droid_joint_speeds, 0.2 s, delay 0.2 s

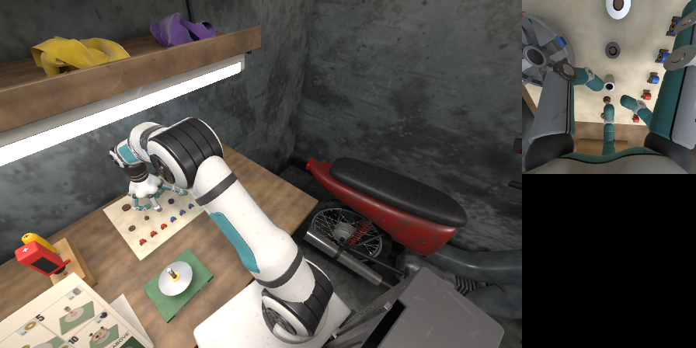R joints -16 39 83 0 57 -128, 656 167 59, 0 0 -100, -80 60 0, 36, tips 0 -26 132, 113 -37 129, 16 21 132, -16 21 132, -111 -36 131. Torso joints 632. Base. Camera 7 138 730, 56 -43 -71, -61 -79 0

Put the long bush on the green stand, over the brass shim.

[0.00, 0.07, 0.04, 0.00, -0.11, 0.00, 0.77, 0.000, 0.000, 0.000, 0.000, 0.000, 0.000, 0.000, 0.000, 0.000, 0.000, 0.000, 0.000, 0.000, 0.000, 0.000, 0.000, 0.000, 0.000, 0.00]
